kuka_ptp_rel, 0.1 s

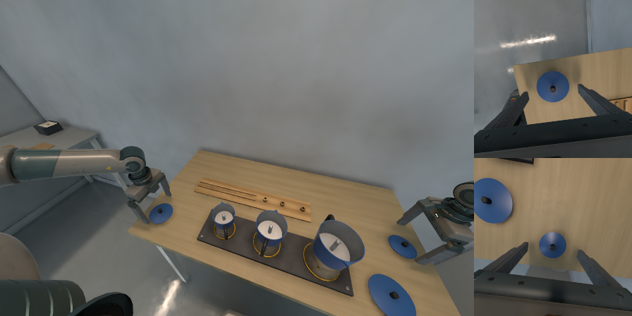R joints 77 71 -89 99 -96 79 -59, 545 -509 59, 0 0 -100, 100 -5 0, 128. L joints 104 80 -124 124 -100 72 -48, 425 451 57, 0 0 -100, 100 -6 0, 128. Torso joints 755. Base. Camera 137 23 642, 75 21 -63, 26 -96 0

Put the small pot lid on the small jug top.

R: PTP_REL {A1 -0.80, A2 -0.27, A3 -0.28, A4 -0.47, A5 -0.35, A6 -0.96, A7 -0.14}
R: GRIP(87.9)
L: GRIP(128.0)
